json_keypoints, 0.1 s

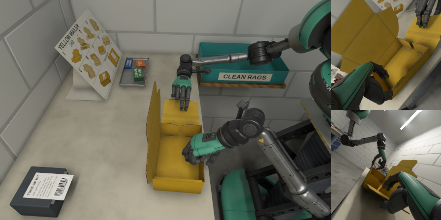R 489 -161 69, 7 67 -74, 6 74 67, 30, tips 15 24 125, 23 69 125, 6 70 125, -10 40 66, -21 39 60. L 444 103 97, -2 9 -100, -97 25 4, 34, tips 15 -22 124, 24 -71 125, 6 -71 125, -10 -40 66, -21 -39 59. Base. Camera 545 483 670, 2 -72 -69, -100 -4 2
{"right": {"points": [480.3, -241.2, 158.3, 487.1, -179.9, 52.3, 490.2, -142.5, 86.1], "thumb": [15.1, 24.0, 124.5], "index": [23.2, 69.2, 125.3], "middle": [6.2, 69.7, 125.0], "ring": [-10.4, 40.4, 65.9], "little": [-21.4, 39.0, 60.0]}, "left": {"points": [446.2, 92.0, 216.5, 418.1, 110.0, 98.2, 470.2, 96.6, 96.0], "thumb": [14.6, -22.4, 124.3], "index": [23.5, -71.2, 125.1], "middle": [6.4, -71.2, 125.0], "ring": [-9.7, -40.2, 66.5], "little": [-20.9, -38.8, 59.5]}, "base": [0.0, 0.0, 0.000]}

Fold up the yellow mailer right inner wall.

{"right": {"points": [480.2, -241.1, 158.3, 486.9, -179.7, 52.4, 490.0, -142.6, 86.0], "thumb": [15.6, 24.7, 124.1], "middle": [6.1, 70.2, 124.6], "ring": [-10.5, 40.4, 65.9], "little": [-20.4, 38.2, 60.6]}, "left": {"points": [448.0, 93.6, 196.5, 409.2, 97.9, 79.9, 462.8, 93.9, 74.4], "thumb": [14.8, -22.2, 124.4], "ring": [-9.7, -40.1, 67.0], "little": [-21.0, -38.9, 58.7]}, "base": [0.0, -0.1, 0.000]}
